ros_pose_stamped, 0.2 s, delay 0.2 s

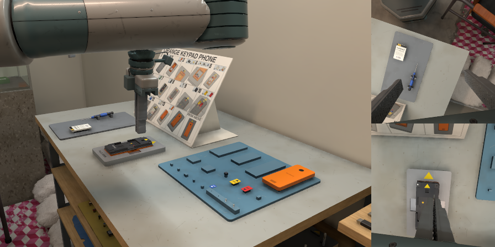R 525 -256 77, 2 8 -100, -53 -85 -8, 3. L 612 167 259, 0 0 -100, 0 100 0, 128. Base. Camera -183 -811 402, 82 47 -33, 50 -87 0
right_pose: {position: {x: 0.5246, y: -0.2561, z: 0.0773}, orientation: {x: -0.961, y: 0.274, z: 0.003, w: 0.042}}
right_gripper: {position: 0.0028}
left_pose: {position: {x: 0.6120, y: 0.1669, z: 0.2587}, orientation: {x: 0.001, y: -1.000, z: 0.000, w: 0.001}}
left_gripper: {position: 0.1280}
base: {forward: 0.0000, left: 0.0000, turn_left: 0.000}

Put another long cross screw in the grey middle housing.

right_pose: {position: {x: 0.5155, y: -0.2510, z: 0.0935}, orientation: {x: -0.925, y: 0.353, z: 0.019, w: 0.139}}
right_gripper: {position: 0.0000}
left_pose: {position: {x: 0.6120, y: 0.1667, z: 0.2587}, orientation: {x: 0.001, y: -1.000, z: 0.000, w: 0.000}}
